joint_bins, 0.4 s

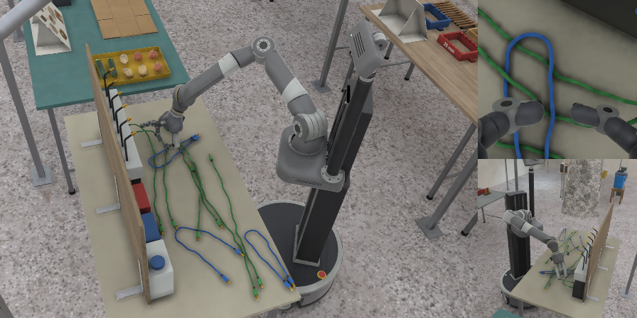R joints 52 66 68 102 122 -49 -88, 695 10 862, 31 23 -92, 78 -62 10, 26, tips 0 -26 158, 30 125 156, 0 23 160, -30 125 157. Torso joints 741. Base. Camera 231 1498 2454, 5 -68 -73, -98 -17 9

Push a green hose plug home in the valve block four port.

122 135 122 124 120 133 128 44 128 128 128 128 128 128 128 128 128 128 128 128 128 128 128 128
